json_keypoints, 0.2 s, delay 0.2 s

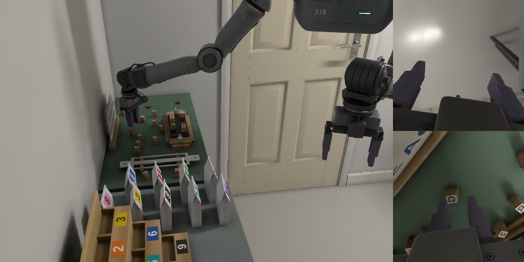R 142 -789 64, -1 0 -100, -99 17 1, 28. L 565 29 291, 0 0 -100, 0 -100 0, 94. Base. Camera 1365 -97 773, -83 -27 -48, -30 95 -2
{"right": {"points": [143.2, -789.1, 184.0, 166.0, -792.7, 63.9, 118.9, -784.5, 64.2]}, "left": {"points": [565.1, 29.0, 411.3, 565.2, -28.1, 291.3, 565.3, 85.9, 291.3]}, "base": [0.0, 0.0, 0.000]}

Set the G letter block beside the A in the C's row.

{"right": {"points": [151.4, -796.8, 175.6, 174.9, -799.8, 55.6, 127.4, -794.0, 55.7]}, "left": {"points": [565.0, 29.2, 411.2, 565.0, -27.8, 291.2, 565.0, 86.2, 291.2]}}
